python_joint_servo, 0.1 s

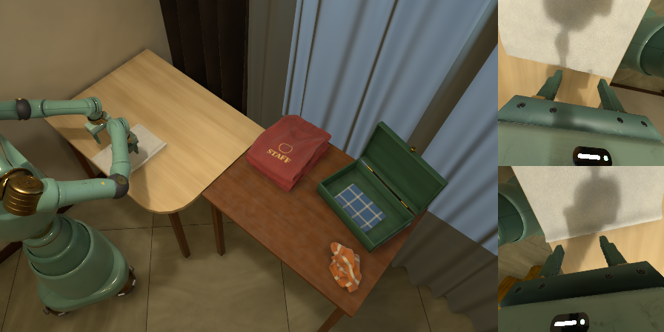R joints 53 16 -67 79 87 -110 1, 466 -81 104, -1 0 -100, 100 0 -1, 67. L joints 47 15 -57 81 83 -117 0, 464 91 103, 0 -1 -100, -100 -1 0, 67. Torso joints 419. Base. Camera 43 -1132 1615, 41 34 -84, 66 -75 2
right.servo_j([0.932, 0.287, -1.177, 1.383, 1.521, -1.925, 0.010])
right.gripper.move(0.067)
left.servo_j([0.813, 0.268, -0.998, 1.421, 1.443, -2.049, -0.004])
left.gripper.move(0.067)
torso.move(0.419)
base.move(0.000, 0.000, 0.000)

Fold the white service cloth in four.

right.servo_j([0.934, 0.280, -1.174, 1.362, 1.519, -1.919, -0.006])
left.servo_j([0.817, 0.261, -0.996, 1.400, 1.439, -2.041, -0.019])
base.move(-0.036, 0.001, 0.000)
